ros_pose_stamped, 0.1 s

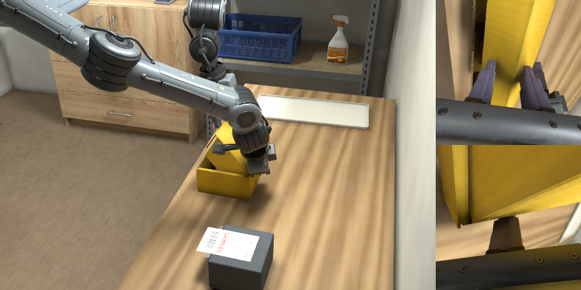R 592 -11 61, 1 57 -82, -33 77 54, 0. L 485 33 164, 24 0 -97, 97 -2 24, 37. Base. Camera 809 -1057 784, -26 81 -52, 96 29 -2
right_pose: {position: {x: 0.5916, y: -0.0112, z: 0.0607}, orientation: {x: -0.160, y: 0.940, z: 0.296, w: 0.054}}
right_gripper: {position: 0.0000}
left_pose: {position: {x: 0.4854, y: 0.0330, z: 0.1644}, orientation: {x: 0.708, y: 0.696, z: 0.086, w: 0.085}}
left_gripper: {position: 0.0373}
base: {forward: 0.0000, left: 0.0000, turn_left: 0.000}

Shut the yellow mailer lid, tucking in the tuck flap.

right_pose: {position: {x: 0.5911, y: -0.0110, z: 0.0607}, orientation: {x: -0.160, y: 0.940, z: 0.296, w: 0.054}}
left_pose: {position: {x: 0.4798, y: 0.0338, z: 0.1535}, orientation: {x: 0.697, y: 0.685, z: 0.149, w: 0.151}}
left_gripper: {position: 0.0346}
base: {forward: 0.0001, left: 0.0001, turn_left: 0.000}
